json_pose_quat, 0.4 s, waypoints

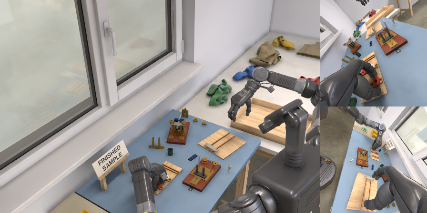R 448 -265 190, 0 0 -100, 26 96 0, 69, tips 15 5 125, 24 88 125, 6 89 125, -10 40 66, -22 39 59. L 508 220 28, 1 -3 -100, -31 95 -3, 37, tips 15 -21 125, 24 -73 125, 7 -72 126, -10 -40 66, -22 -39 59. Base. Camera -361 931 1167, 64 -54 -54, -67 -75 -4
{"right": {"position": [0.448, -0.265, 0.190], "rotation": [0.001, 0.133, 0.991, 0.000], "gripper": 0.069, "thumb": [0.015, 0.005, 0.125], "index": [0.024, 0.088, 0.125], "middle": [0.006, 0.089, 0.125], "ring": [-0.010, 0.040, 0.066], "little": [-0.022, 0.039, 0.059]}, "left": {"position": [0.508, 0.220, 0.028], "rotation": [0.004, -0.156, 0.988, -0.015], "gripper": 0.037, "thumb": [0.015, -0.021, 0.125], "index": [0.024, -0.073, 0.125], "middle": [0.007, -0.072, 0.126], "ring": [-0.010, -0.040, 0.066], "little": [-0.022, -0.039, 0.059]}, "base": [0.000, 0.000, 0.000]}

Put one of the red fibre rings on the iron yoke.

{"right": {"position": [0.448, -0.266, 0.190], "index": [0.023, 0.089, 0.125], "middle": [0.006, 0.088, 0.125], "little": [-0.021, 0.039, 0.059]}, "left": {"position": [0.509, 0.220, 0.021], "gripper": 0.035, "thumb": [0.015, -0.023, 0.125], "index": [0.024, -0.071, 0.125], "middle": [0.007, -0.071, 0.126], "ring": [-0.010, -0.040, 0.065], "little": [-0.022, -0.039, 0.060]}}
